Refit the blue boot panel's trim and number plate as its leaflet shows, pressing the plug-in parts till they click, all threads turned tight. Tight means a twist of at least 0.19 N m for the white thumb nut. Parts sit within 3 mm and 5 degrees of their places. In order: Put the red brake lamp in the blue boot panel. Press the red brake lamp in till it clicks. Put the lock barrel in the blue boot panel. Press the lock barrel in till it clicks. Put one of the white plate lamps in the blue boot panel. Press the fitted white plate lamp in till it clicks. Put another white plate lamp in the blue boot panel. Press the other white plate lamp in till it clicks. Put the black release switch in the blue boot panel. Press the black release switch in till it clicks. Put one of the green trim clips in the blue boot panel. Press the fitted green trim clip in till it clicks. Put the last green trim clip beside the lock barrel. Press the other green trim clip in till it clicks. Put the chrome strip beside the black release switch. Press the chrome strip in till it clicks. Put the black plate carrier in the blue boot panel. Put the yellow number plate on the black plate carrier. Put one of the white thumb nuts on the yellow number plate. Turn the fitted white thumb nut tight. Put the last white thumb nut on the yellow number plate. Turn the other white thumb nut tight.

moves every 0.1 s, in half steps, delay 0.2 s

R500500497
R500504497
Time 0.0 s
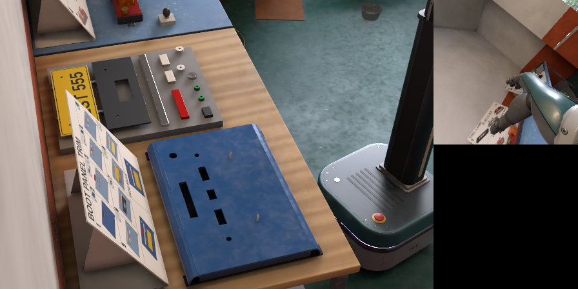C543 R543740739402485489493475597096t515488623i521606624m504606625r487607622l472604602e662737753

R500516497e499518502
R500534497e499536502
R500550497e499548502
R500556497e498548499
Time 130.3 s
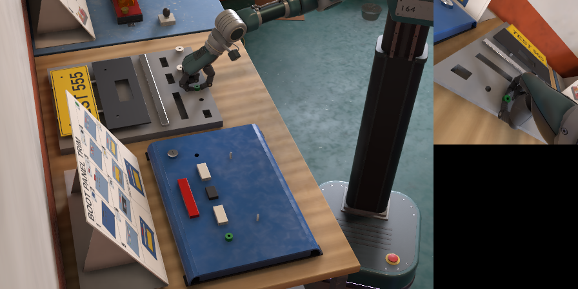C543 R492814639500600500404500472005t518532606i518561607m506544568r490540561l479539554e588759686

R503486500m500501498r500501498l500501499
R501474498t500502499
R500464497t500501499i501498499r500502499e488484516
R500446493m500500501r500501501l500500501
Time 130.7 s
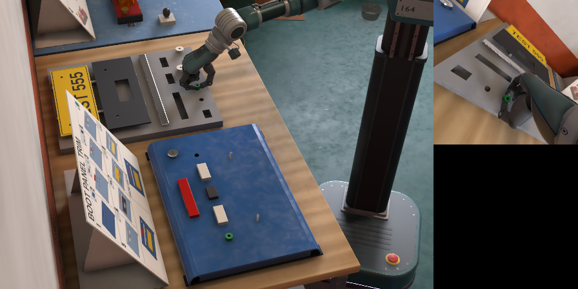C543 R492813639500600500404500472006t518532606i518561608m506544565r490541559l479541553e588759687

R501436481m500499502
R502440450i500497499
R501454417
R500474394500502500500
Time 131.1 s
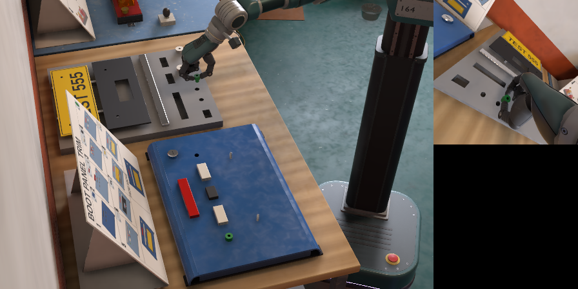C543 R492802637500600500404500472005t518532606i519561608m506544567r490542559l478541554e586756690

R502490385500504500500
R504500382500504500500
R504500382500504500500
R504500382500504500500
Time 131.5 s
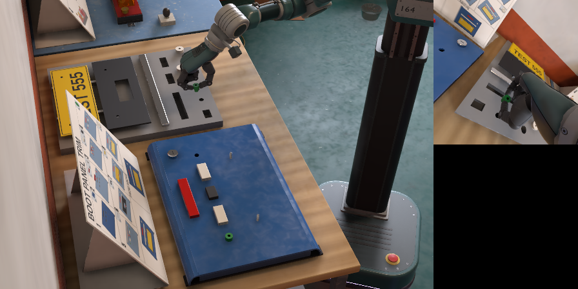C543 R492798613500600500403500474005t518532606i518561608m506544567r490542559l478541554e574765678

R504500382500504500500
R504500382500504500500e444526413
R503500384500504500500
R502500388
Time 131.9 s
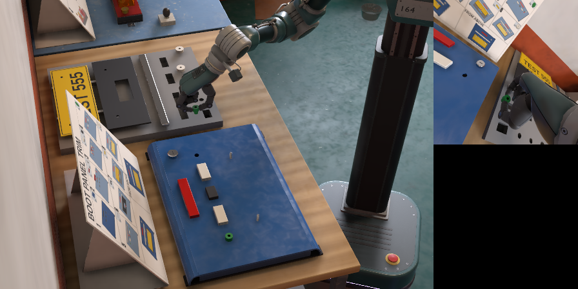C543 R493798590500600500403500477005t518532606i518561608m506544567r490542559l478541554e563772661

R503504396t500502499i501496498
R505520422t499501500i500497499
R505534449
R505538479m500500501r500500501l501499501
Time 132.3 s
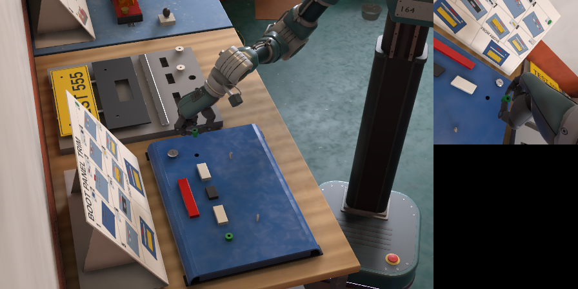C543 R492799569500600501402500479005t518532606i518561608m506544567r490542559l478541554e556775645

R505528494t500501499
R503516502
R502506501
hold
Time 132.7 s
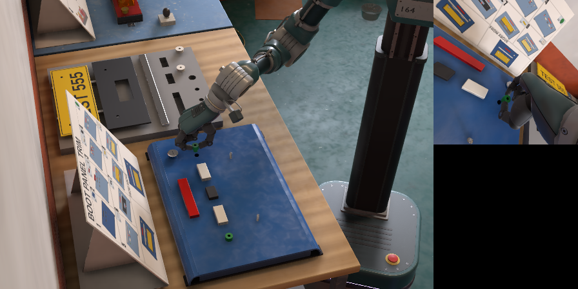C543 R493805566500600500402500478005t517532606i518561608m506544568r490542560l479540555e558776643

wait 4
R502496504
hold
hold
hold
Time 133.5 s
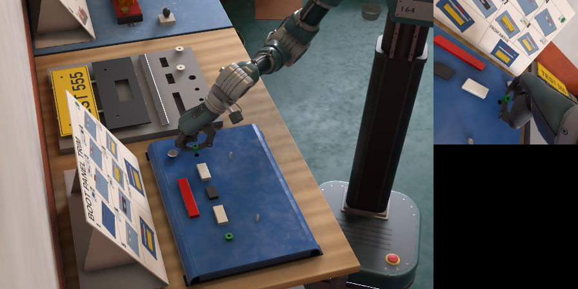C543 R493806567500600500402500478005t517532606i518561608m506544568r490542560l479540555e558776643

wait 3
R506504499498500503500
R508508499498500506500
R508510499498500506500
R506508499499500504500
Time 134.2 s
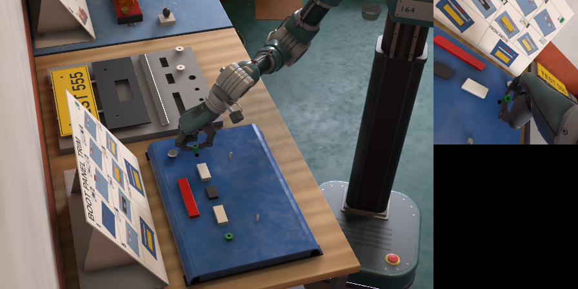C543 R493807566498600499402498478005t517532606i518561608m506544568r490542560l479540555e559776644

R503506500
hold
hold
hold
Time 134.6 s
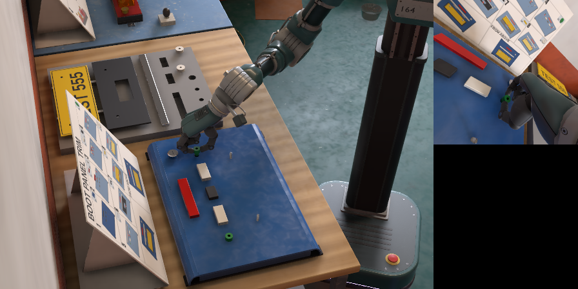C543 R493808566496600499402496478005t517532606i518561608m506544568r490542560l479540555e560777644

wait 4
R502500501
R503502502
R503504502
hold
R503504500
R503504500
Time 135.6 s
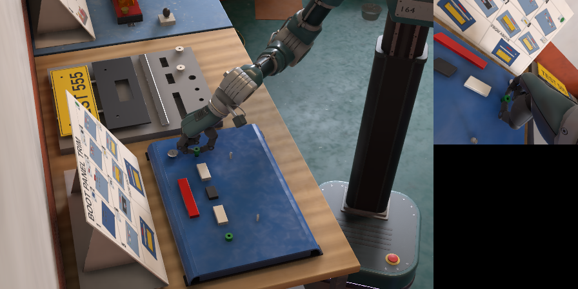C543 R493808566496600499402496478005t517532606i518561608m506544568r490542560l479540555e560777644

R502504501
R502500501
hold
hold
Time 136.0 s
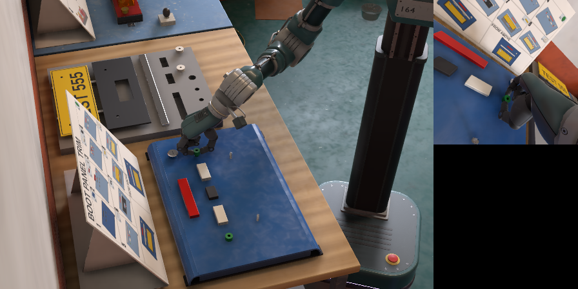C543 R493809566496600499402496478005t517532606i518561608m506544568r490542560l479540555e561777644

hold
hold
R502504501
R502506501
R502506501
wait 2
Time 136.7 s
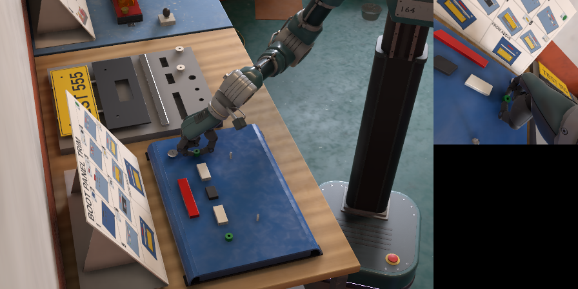C543 R493810566496600499402496478005t517532606i518561608m506544568r490542560l479540555e561777644

hold
Ri501498499
Rt500499500i500499500
Ri500501500
Rt500498500i499502500
Rt500498500i500503500
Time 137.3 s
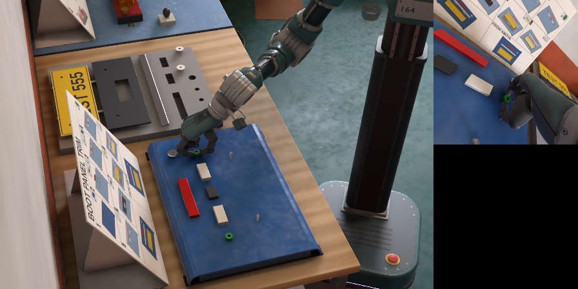C543 R493810566496600499402496478006t517532606i518561608m506544568r490542560l479540555e561777644

Rt500497500i500503500
Ri500503500m500500502r500499502l500500501
Rm500500504r500500502l500500502
Rt500499500m500500505r500500502
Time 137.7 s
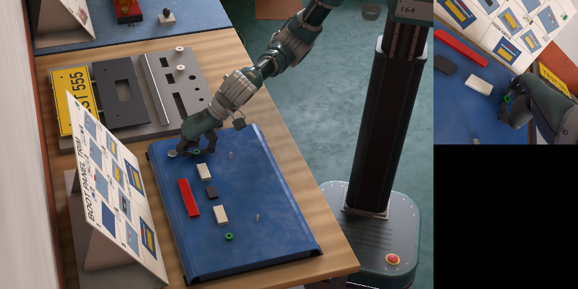C543 R493810566496600499402496478010t517529606i518564608m506544568r490542560l479540555e561777644

Rr500500502l500500502
R502494501m500500502e492496504
R502488501m500500501r500500502l500500502
R502482501
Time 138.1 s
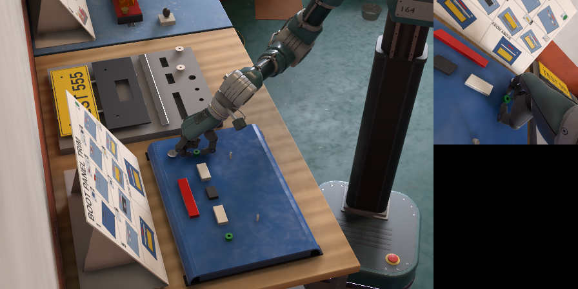C543 R493810566496600499402496478013t517527606i518566608m506543573r490541563l479540557e561777644

R504480501r500499502
R504482501l500499501
hold
hold
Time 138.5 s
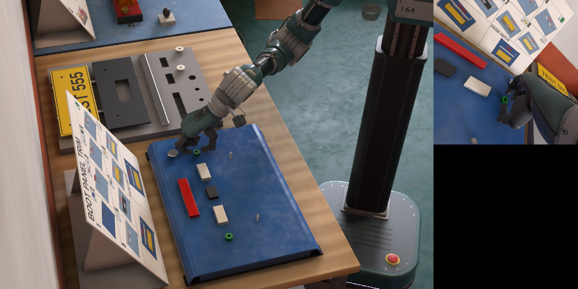C543 R494807566496600499402496478013t517527606i518566608m506543574r490541565l478540559e560776644

hold
Rt500503500i500497500
Rt500505500i500494500
hold
Rt500503500i501494500
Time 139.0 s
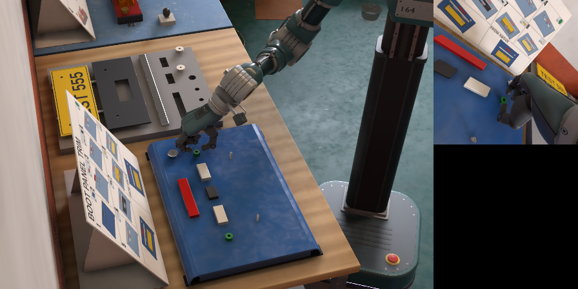C543 R494807566496600499402496478011t517529606i518565608m506543574r490540566l478539560e559776644

Rt500502500i501494500
Rt500502500i501494500
Rt500502500i501494499
Rt500503500i500495499
